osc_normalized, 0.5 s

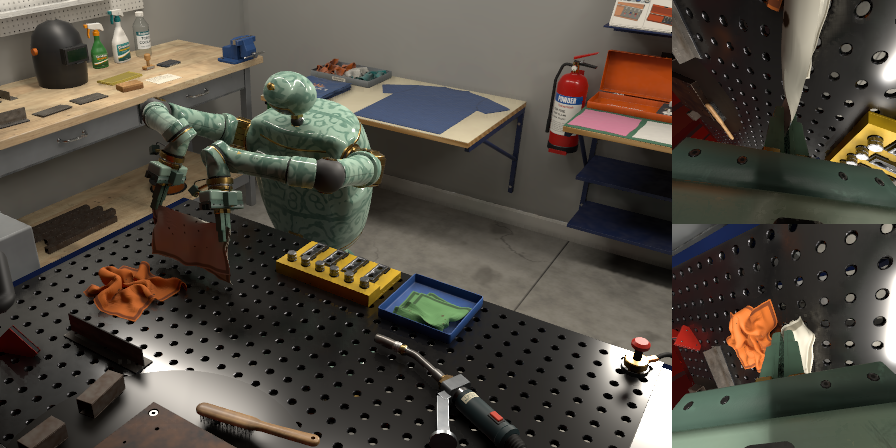R 613 -140 164, 38 -16 -91, -93 -6 -37, 3. L 625 119 147, 38 37 -85, -92 16 -35, 3. Base. Camera 1786 1235 1026, -74 -49 -47, -56 83 1

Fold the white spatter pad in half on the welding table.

[-0.171, 0.005, -0.115, 0.002, -0.040, 0.014, 0.90, -0.153, -0.006, -0.103, 0.003, -0.040, -0.018, 0.92, 0.000, 0.000, 0.000]
